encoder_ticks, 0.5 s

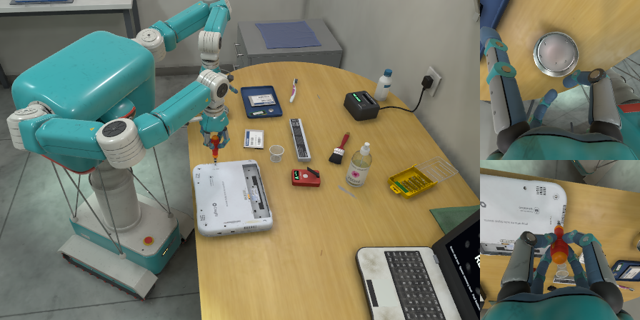R joints 108 25 -70 77 101 -95 -11, 477 19 877, 0 3 -100, 6 100 3, 17, tips 0 -15 121, 14 0 122, 0 15 122, -16 0 122. L joints 88 91 -63 142 -72 87 17, 312 288 838, 0 0 -100, 58 -82 0, 17, tips 0 15 111, 93 0 111, 0 -15 112, -96 0 108. Torso joints 250. Base. Camera 921 -764 1674, -30 65 -69, 90 44 3
3279,2331,1254,2920,3196,966,1923,17,0,-15,121,14,0,122,0,15,122,-16,0,122,3049,3083,1331,3666,1227,3035,2243,17,0,15,111,93,0,111,0,-15,112,-96,0,108,250,0,0,2048

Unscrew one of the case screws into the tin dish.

3251,2318,1290,2910,3171,931,1153,2,0,14,98,-25,7,86,5,-25,85,23,8,88,3047,3083,1330,3665,1225,3034,2242,17,0,15,111,96,0,108,0,-15,111,-97,0,108,251,0,0,2048
